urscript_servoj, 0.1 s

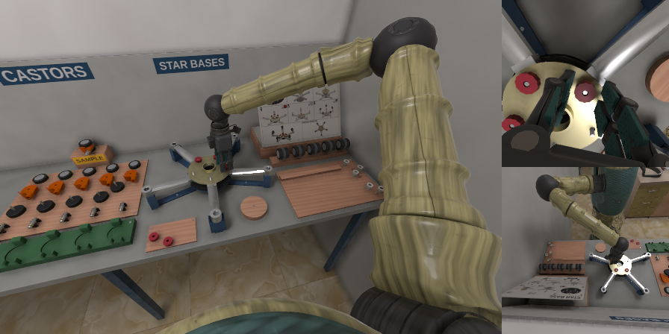R joints 123 38 48 106 -69 -65 -37, 729 -186 102, 0 0 -100, -100 -2 0, 40. Torso joints 577. Base. Head -24 42. Camera 128 -35 625, 68 -30 -66, -40 -91 0
servoj([2.1388, 0.6641, 0.8373, 1.8503, -1.2098, -1.1406, -0.6461])
rq_move(165)
set_torso([0.577])
set_base([0.000, 0.000, 0.0000])
set_head([-0.4169, 0.7251])

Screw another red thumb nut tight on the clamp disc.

servoj([2.1086, 0.6851, 0.8820, 1.8499, -1.2363, -1.1679, -1.0796])
set_torso([0.575])
set_base([0.000, 0.000, -0.0003])
set_head([-0.4147, 0.7251])
